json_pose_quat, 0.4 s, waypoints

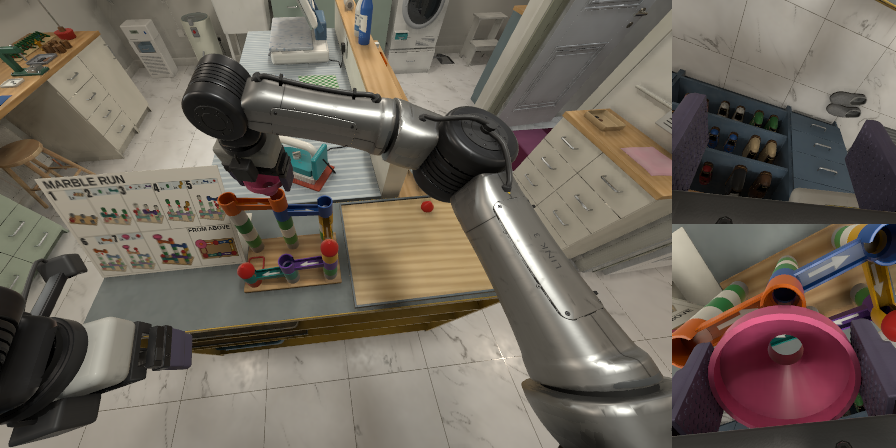R 571 14 329, 16 -8 -98, -46 -89 0, 82. L 299 205 339, 0 0 -100, 0 -100 0, 94. Base. Head -18 57. Camera 226 -21 654, 51 -17 -84, -31 -95 0
{"right": {"position": [0.571, 0.014, 0.329], "rotation": [0.023, 0.968, -0.235, 0.087], "gripper": 0.082}, "left": {"position": [0.299, 0.205, 0.339], "rotation": [0.000, -1.000, 0.000, 0.001], "gripper": 0.094}, "base": [0.000, 0.000, 0.000], "head": [-0.313, 1.003]}

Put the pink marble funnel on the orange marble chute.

{"right": {"position": [0.556, 0.066, 0.320], "rotation": [0.022, 0.968, -0.234, 0.087], "gripper": 0.072}, "left": {"position": [0.300, 0.205, 0.339]}}
